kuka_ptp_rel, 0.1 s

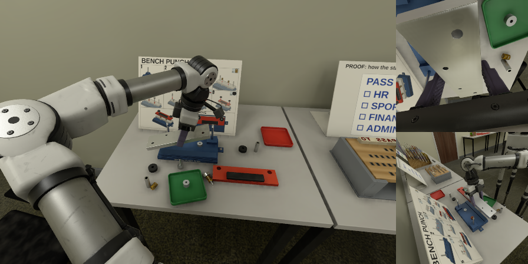R joints -60 113 86 106 78 101 39, 703 99 116, -3 29 -96, -100 -10 0, 58. Torso joints 493. Base. Head 5 40. Camera 255 7 515, 76 6 -64, 8 -100 0

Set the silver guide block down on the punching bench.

PTP_REL {A1 -2.93, A2 -1.23, A3 -2.13, A4 -0.46, A5 -1.91, A6 -0.89, A7 0.63}
GRIP(44.6)
